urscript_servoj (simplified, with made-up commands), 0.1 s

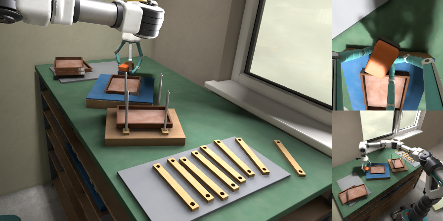R joints 67 70 -62 71 -97 92 -57, 533 -523 859, -4 5 -100, -56 -83 -1, 36, tips 0 -42 198, 5 15 194, -5 15 194. Torso joints 324. Base. Camera -722 -491 1290, 88 -16 -44, -14 -99 8
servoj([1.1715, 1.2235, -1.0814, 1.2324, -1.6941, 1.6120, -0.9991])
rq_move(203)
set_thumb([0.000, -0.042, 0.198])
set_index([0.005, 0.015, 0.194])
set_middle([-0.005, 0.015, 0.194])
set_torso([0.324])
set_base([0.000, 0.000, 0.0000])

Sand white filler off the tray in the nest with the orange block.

servoj([1.1672, 1.2279, -1.0799, 1.2551, -1.6925, 1.6033, -0.9980])
rq_move(225)
set_thumb([0.000, -0.004, 0.190])
set_index([-0.002, -0.002, 0.189])
set_middle([0.001, -0.013, 0.186])
set_base([0.000, 0.000, 0.0005])
